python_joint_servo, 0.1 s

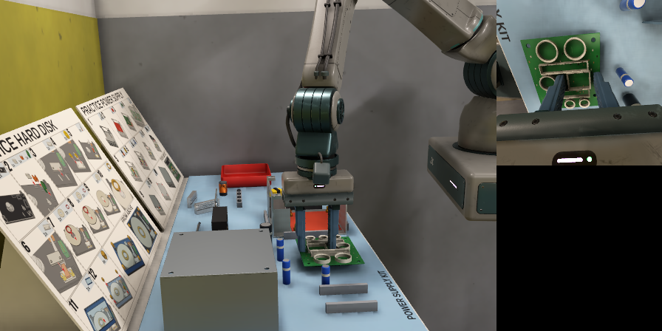R joints -14 48 33 110 -44 36 -25, 431 310 40, 0 0 -100, 98 18 0, 40. Torso joints 549. Base. Camera 422 1097 369, 15 -96 -24, -99 -14 -3
arm.servo_j([-0.251, 0.834, 0.576, 1.912, -0.761, 0.623, -0.428])
arm.gripper.move(0.040)
torso.move(0.549)
base.move(0.000, 0.000, 0.000)

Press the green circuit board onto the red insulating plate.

arm.servo_j([-0.251, 0.837, 0.579, 1.906, -0.757, 0.633, -0.433])
arm.gripper.move(0.025)
